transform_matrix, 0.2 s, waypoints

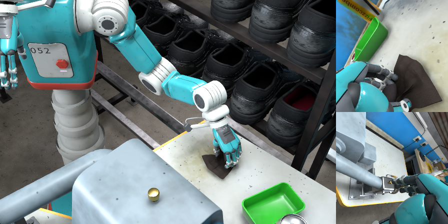R 345 34 1107, 0 0 -100, 100 0 0, 63, tips 10 -8 81, 14 69 82, 3 70 83, -8 70 80, -19 69 68. L 276 422 770, 1 1 -100, -83 -56 -2, 27, tips 10 -12 82, 14 -50 83, 3 -47 82, -8 -44 80, -18 -46 72. Camera 868 286 1550, -69 0 -72, 0 100 1
right matrix: 0.001 1.000 -0.002 0.345 1.000 -0.001 -0.002 0.034 -0.002 -0.002 -1.000 1.107; gripper: 0.063; thumb: 0.010 -0.008 0.081; index: 0.014 0.069 0.082; middle: 0.003 0.070 0.083; ring: -0.008 0.070 0.080; little: -0.019 0.069 0.068
left matrix: 0.561 -0.827 0.014 0.276 -0.828 -0.561 0.010 0.422 0.000 -0.017 -1.000 0.770; gripper: 0.027; thumb: 0.010 -0.012 0.082; index: 0.014 -0.050 0.083; middle: 0.003 -0.047 0.082; ring: -0.008 -0.044 0.080; little: -0.018 -0.046 0.072

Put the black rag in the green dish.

right matrix: 0.001 1.000 -0.001 0.345 1.000 -0.001 -0.001 0.034 -0.001 -0.001 -1.000 1.107
left matrix: 0.561 -0.828 0.015 0.292 -0.828 -0.561 0.010 0.428 0.000 -0.019 -1.000 0.769; thumb: 0.010 -0.013 0.081; index: 0.014 -0.051 0.083; middle: 0.003 -0.049 0.082; ring: -0.008 -0.045 0.080
